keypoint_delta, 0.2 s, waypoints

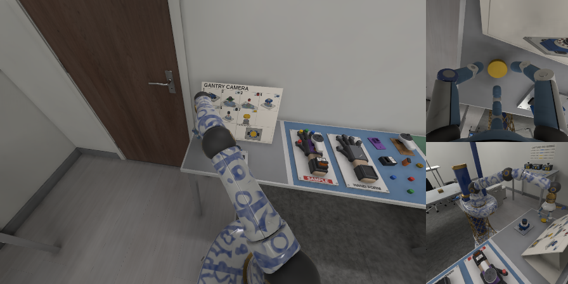R -45 682 614, 0 100 0, 94 0 -34, 56, tips 0 -36 147, 31 18 147, -31 18 147. Base. Camera 727, 0 76 65, 100 0 0

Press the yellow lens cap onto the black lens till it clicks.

R501502499t500500500i500500500m500500500 B500500500
